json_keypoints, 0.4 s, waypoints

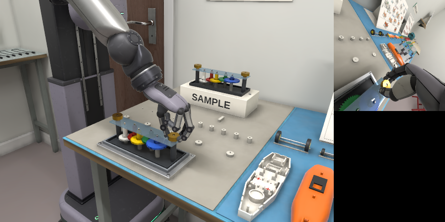R 541 -250 77, 0 1 -100, 97 23 0, 17, tips 12 25 104, 20 52 105, 5 55 105, -8 34 49. Base. Camera 822 -648 342, -55 73 -40, 80 60 0
{"arm": {"points": [541.6, -250.7, 196.9, 523.3, -254.1, 76.9, 559.0, -245.8, 76.8], "thumb": [12.3, 24.7, 104.4], "index": [20.1, 52.4, 105.2], "middle": [4.6, 55.4, 105.0], "ring": [-8.3, 34.0, 48.6]}, "base": [0.0, 0.0, 0.000]}

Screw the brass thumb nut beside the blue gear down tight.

{"arm": {"points": [542.4, -253.9, 197.6, 534.4, -245.8, 77.6, 550.7, -260.9, 77.6], "thumb": [15.0, 41.5, 98.5], "index": [18.9, 45.3, 103.0], "middle": [4.5, 47.4, 102.1], "ring": [-8.3, 34.5, 47.8]}, "base": [-0.2, 0.0, 0.000]}
